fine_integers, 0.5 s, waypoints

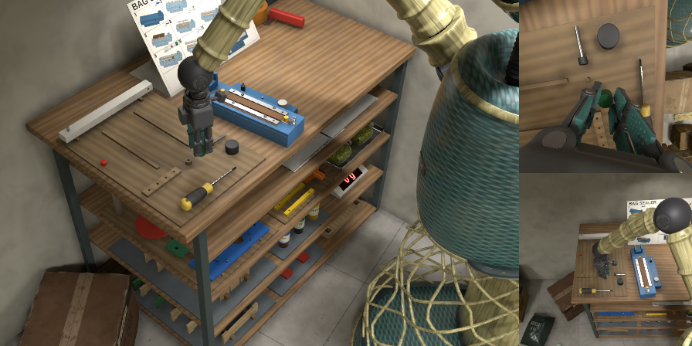R 734 -189 84, 0 0 -100, -38 92 0, 23. Base. Camera 601 1131 1276, -1 -71 -70, -100 1 0
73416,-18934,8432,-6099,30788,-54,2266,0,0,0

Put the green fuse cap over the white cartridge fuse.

69040,-30598,14784,-14314,28025,-18,1934,4,1,-1
